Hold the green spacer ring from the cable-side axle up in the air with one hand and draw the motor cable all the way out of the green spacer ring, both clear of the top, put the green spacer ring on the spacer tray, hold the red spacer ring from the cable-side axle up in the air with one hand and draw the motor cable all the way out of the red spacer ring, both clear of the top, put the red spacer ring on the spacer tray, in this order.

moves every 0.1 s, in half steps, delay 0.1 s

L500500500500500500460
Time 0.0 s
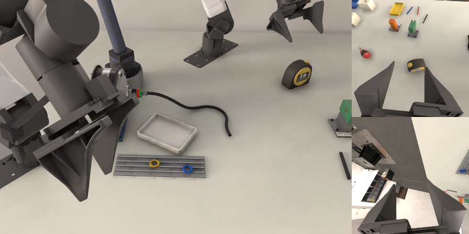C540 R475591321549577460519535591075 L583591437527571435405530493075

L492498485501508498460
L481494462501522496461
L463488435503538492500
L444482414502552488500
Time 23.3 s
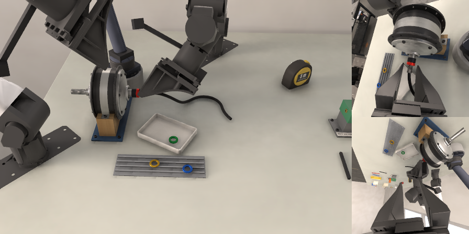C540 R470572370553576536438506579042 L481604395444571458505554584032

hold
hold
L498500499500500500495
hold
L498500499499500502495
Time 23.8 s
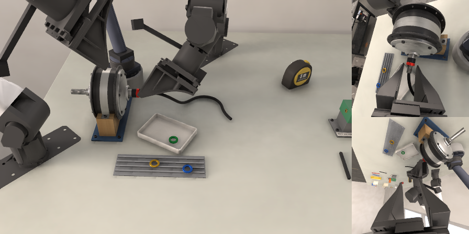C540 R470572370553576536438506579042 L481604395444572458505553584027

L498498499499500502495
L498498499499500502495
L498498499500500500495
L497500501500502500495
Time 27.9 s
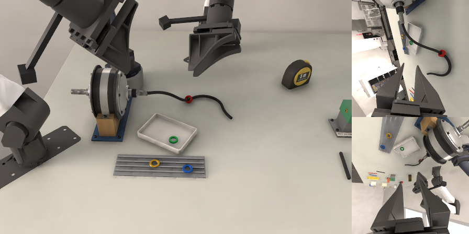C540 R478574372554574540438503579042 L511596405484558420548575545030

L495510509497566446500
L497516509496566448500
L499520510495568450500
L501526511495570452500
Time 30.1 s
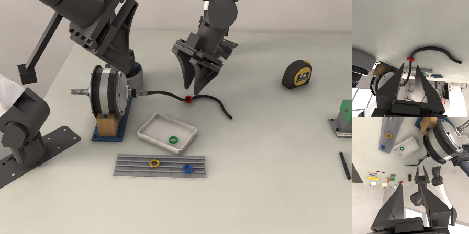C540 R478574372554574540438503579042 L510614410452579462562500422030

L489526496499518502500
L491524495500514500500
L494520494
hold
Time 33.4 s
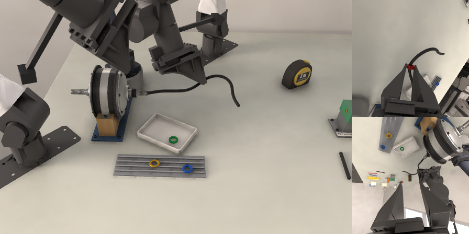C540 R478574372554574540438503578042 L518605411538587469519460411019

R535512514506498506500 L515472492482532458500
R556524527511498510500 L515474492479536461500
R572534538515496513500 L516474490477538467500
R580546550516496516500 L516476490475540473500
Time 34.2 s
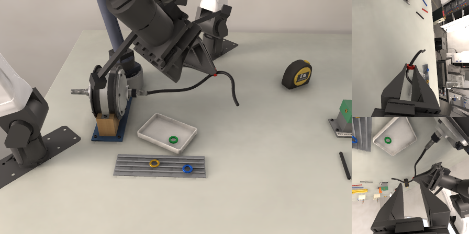C540 R501588387540575553437480575042 L524598408537557427462438432019

R548566566513496517500 L508492494485530501500
R532556555510498516500 L506494496491518501500
R520544542507498511500 L503498499496508501500
R510526527
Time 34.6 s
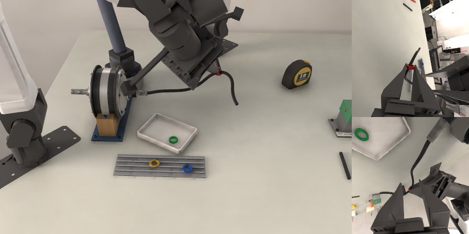C540 R508598397532575559438469572042 L526597407527552419454433442019

hold
hold
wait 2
R504506506502500507492 L499500497501506504500
R507514511503500511500 L499500497501512509500
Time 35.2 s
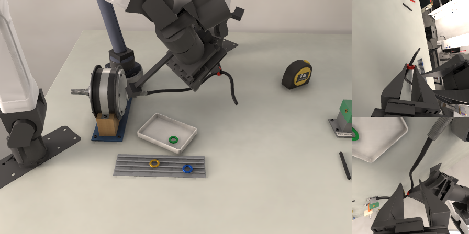C540 R509600399531574560438468572042 L526597407526552419454433442019

R512518515503502516500 L496500499503520516500
R513522519504502518500 L496498499504524520500
R515528526505502516500 L496498501505528523500
R511532529504502512500 L496498501505530523500
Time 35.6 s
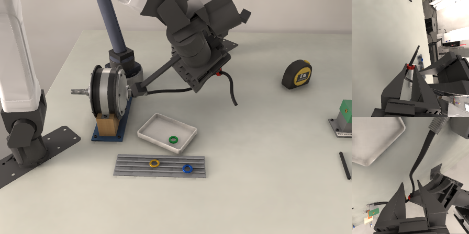C540 R511604402523576561442460571034 L526597407511556418454429446019

R510530527502502507497 L496500501504524518500
R510526522501500503497 L496498501502518513500
R506518515 L497498501499510508500
R499498497 L500500500500500500500
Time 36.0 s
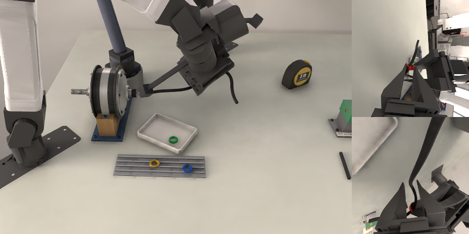C540 R513609406521576562445457571031 L525597407494558419454426450019

hold
hold
hold
R500500500 L500500500500500500500
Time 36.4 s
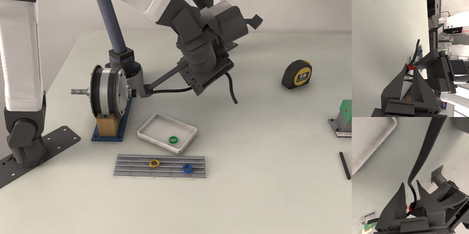C540 R513609406521576562444457571031 L525597407494558419454426450019

R500500500500500500492
R501502503 L500500500501496498500
R503504505 L500500500499492496500
R503504503500500500492 L501498498498486493500
L501498498497482491500
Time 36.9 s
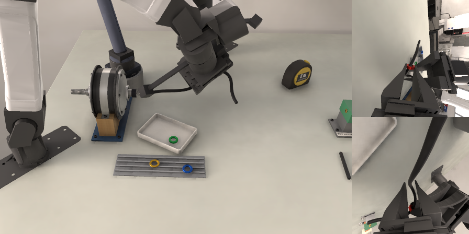C540 R513609407520576562444457571023 L525597408497559419454427449019

R500502500500500500494 L499496496497482491500
L499496497496486492500
L497494497497492497500
R502500501500500500497
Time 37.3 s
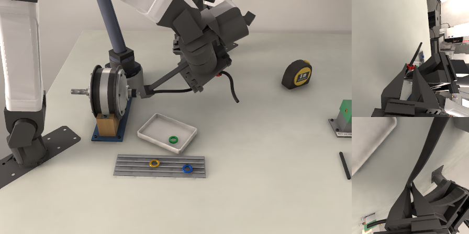C540 R513609407520576562444457571008 L525597408510558419456430444019

hold
hold
R501498504502498494500 L502496501503498503500
R497492508503492491500 L505496504509496503500
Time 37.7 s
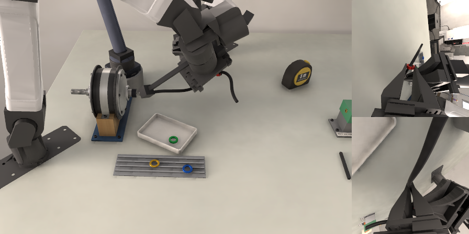C540 R513609407520576562444456571006 L525597408511558419456430444019

R496486511508486484506 L507496511517494506500
R492478516509482478500 L510496516525494506500
R489472520513478473500 L512498521532492506500
R485468520516474472500 L515500524535492508500
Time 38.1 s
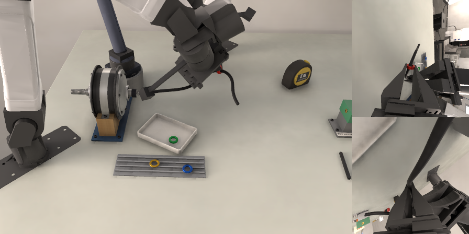C540 R512607409522571567435459565006 L527597409512566426460435436019

R479468520516470470500 L516500527537494508500
R473464523520468466500 L516500528540494507500
R469462523520466465500 L518500529540494507500
R460460527524464466500 L525502533541494503500
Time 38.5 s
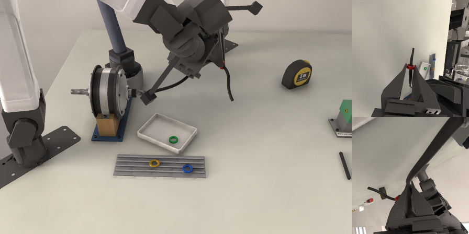C540 R510601412524560576418470549006 L528596413509581442465448422019

R453456529526460466500 L532506538539494498500
R446454529530456468500 L534506539535494495500
R442454529532454468500 L535506539532494492500
R438454528532454468500 L534506537529496489500
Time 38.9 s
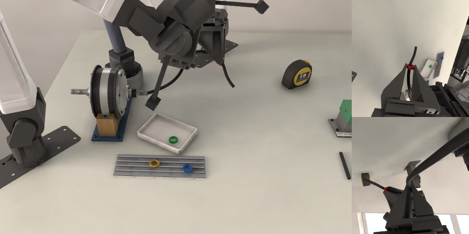C540 R506596414521547585405490529006 L528595415502591458469461413019

R439454526531456470500 L532506532
R442456521531458470500 L523504525515498488500
R446460516528460471500
R452464511526464473500
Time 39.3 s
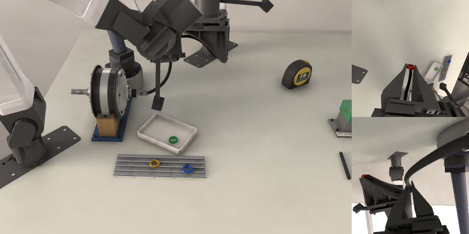C540 R497590417508532594401510505006 L531596418503595468469470410019

R462470506522472478500
R472474503518480485500
R480480502511488491500
hold
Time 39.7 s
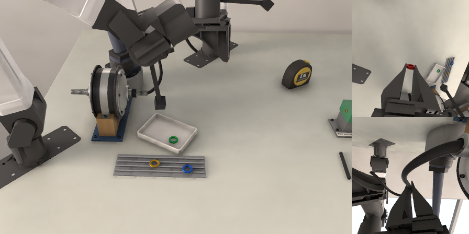C540 R490586418493521598404527487006 L532596419505595470469473409019

hold
hold
R507496504501504504500 L506498502503500499500
R518502504496512507500 L506496500
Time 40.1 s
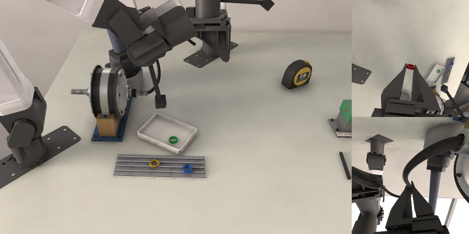C540 R489586418492521597405528486006 L532596419506595470469473409019

R531510502486520510500 L507492498504500501500
R542514501482524511500 L505490497503502503500
R549518499478528510500 L504488495504502506500
R558520496479530508500 L500488494504502508500
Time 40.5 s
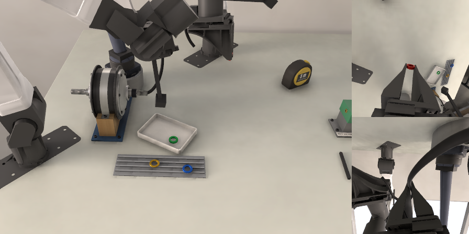C540 R493589418500529596402518495006 L534595419506596472469475408019

R561524493479530508500 L499488491503502509500
R561528489479530508500 L496488492503504511500
R560532484479532508500 L496490494504504512500
R558536479479532508500 L495492496505504510500
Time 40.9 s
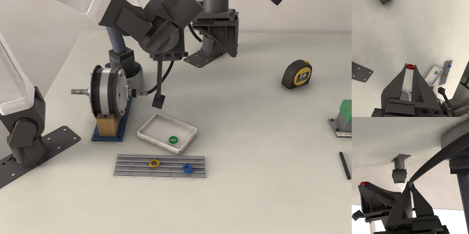C540 R500595416513543589401504512006 L536592418504596474470476408019

R552540477478532510500 L494496500506504508500
R546544477480530510500 L493496502506504508500
R538540481482526509500 L492498504
R528532484487520506500 L494500504
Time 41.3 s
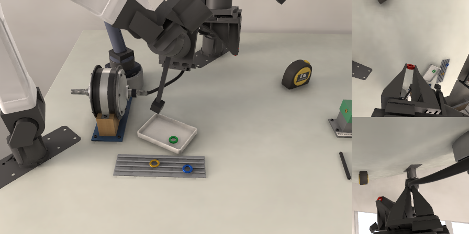C540 R507603413523555580405496530006 L536590416500597474471476408019

R520518490491510501500
hold
hold
hold
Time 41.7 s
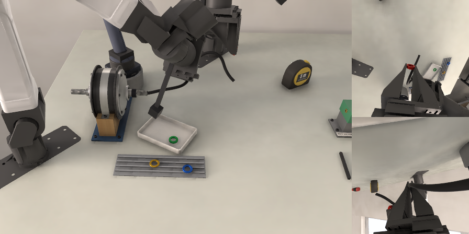C540 R510607412527560575408493539006 L535590417499597476470477407019

hold
R504502495497500497530
hold
hold
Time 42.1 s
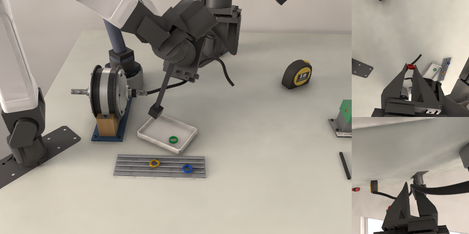C540 R510607411528561575408494539025 L535590417499597476470477407019

hold
R499494489
R494482473
R489470450498504499500
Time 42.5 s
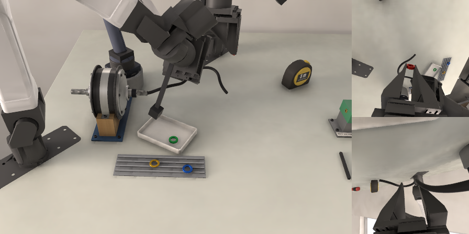C540 R510606410528561574408495539036 L535590417499597476470477407019

R485462425498508499500
R483464406500516500500 L496494494503502503500
R484472396500522500500 L490484478504502506500
R482480389500526500500 L482474454504500512500
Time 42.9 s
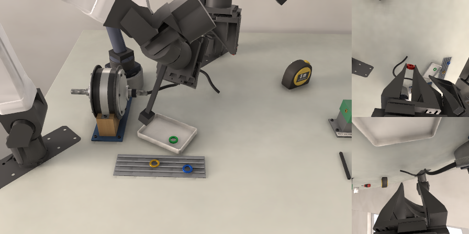C540 R507599393535562571412496547036 L535589415497597477470478407019

R476484389499528502500 L471468427507500517500
R468484393499530502500 L456474410511502525500
R461482394500532500500 L440492400515504530500
R452484398500532500500 L424518405520506534500
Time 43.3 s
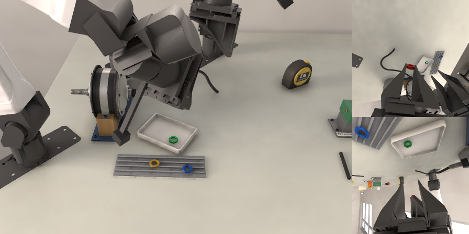C540 R503597375546562563421496562036 L529584402485597482472479406019

R442486403502534501500 L410538415524508535500
R433486410502536501500 L401554429528510537500
R426482419503538499500 L401566444530510535500
R427484434503536499500 L401576457530508535500
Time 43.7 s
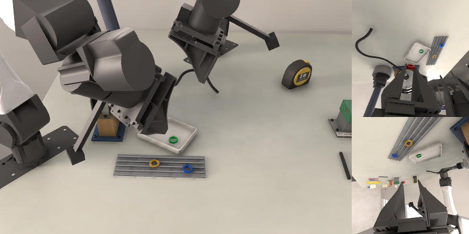C540 R493594357559563551437496578036 L512591387463593499471487405019

R440486453503528497500 L403580470529506533500
R459490472503518499500 L416578481525506527500
R479494487503510499500 L439572488519504519500
L462560494513502513500
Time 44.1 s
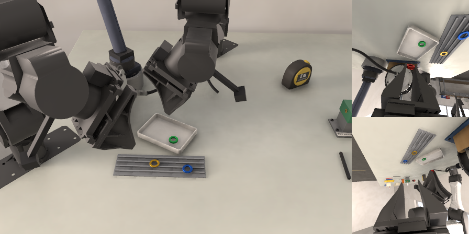C540 R483592348568562540452496588036 L495606381446583516468497405019

L480546496
R499500504 L491530497503500503500
hold
hold
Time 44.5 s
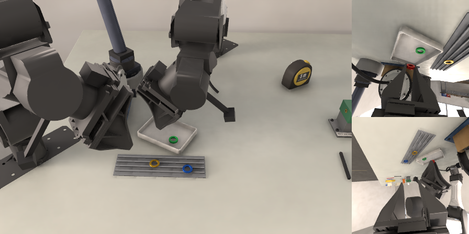C540 R482592347568561540453496588036 L492614381443580520467500406019

L499502502
hold
hold
hold
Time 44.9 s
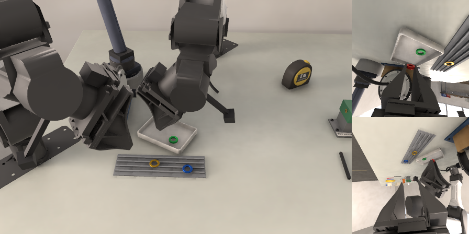C540 R482592347568561540453496588036 L492614381443580520467500406019

L497510501
L496520501
L496524501
L497522501
L497518501
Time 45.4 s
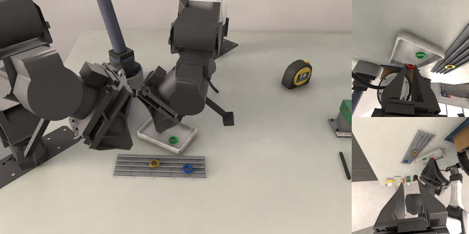C540 R482592347568561540453496588036 L491617381443580520467500406019

L497514501
hold
hold
L500506500500500500513
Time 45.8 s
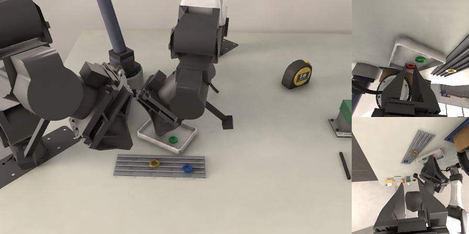C540 R482592347568561540453496588036 L491619381442579520467500405019

hold
hold
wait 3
L503492499
L504476499
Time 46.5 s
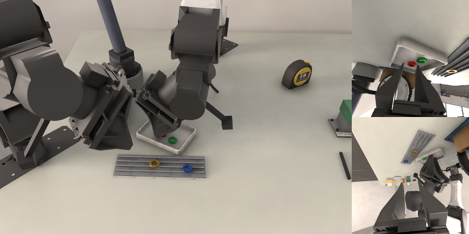C540 R482592347568561540453496588036 L491619381442579520468500405032

L511452499499496496500
L520436502498488493500
L539432509498476487500
L559436513498464480500
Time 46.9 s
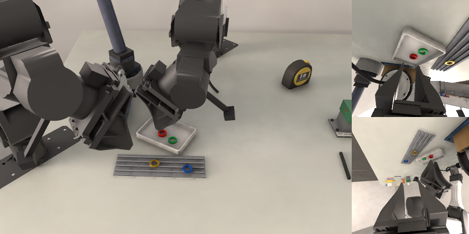C540 R482592347568561540453496588036 L493610382443581517472501404032

L570442517499456477500
L574446518499454477500
L574450518499456477500
L570452517499458478500
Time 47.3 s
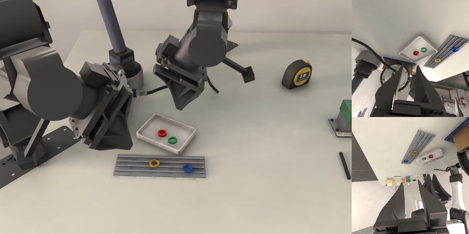C540 R482592347568561540453496588036 L504600384451587504495502400032

L556460514499466483500
L542470514500476487500
L524484510500486494500
hold
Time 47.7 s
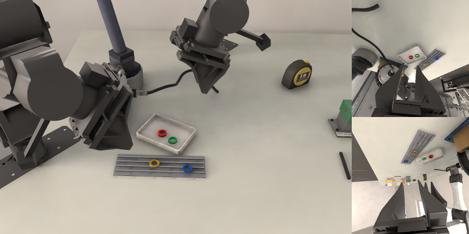C540 R482592347568561540453496588036 L516592387463593493519500402032

hold
hold
hold
hold
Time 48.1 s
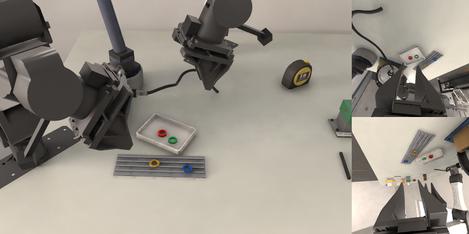C540 R482592347568561540453496588036 L516592387463593492520500402032

hold
hold
hold
hold
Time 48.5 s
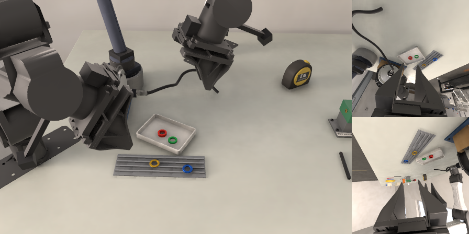C540 R482592347568561540453496588036 L516592387463593492520500402032

hold
hold
hold
hold
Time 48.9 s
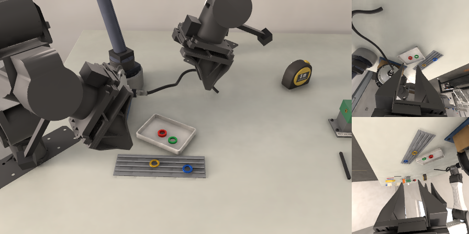C540 R482592347568561540453496588036 L516592387463593492520500402032

done
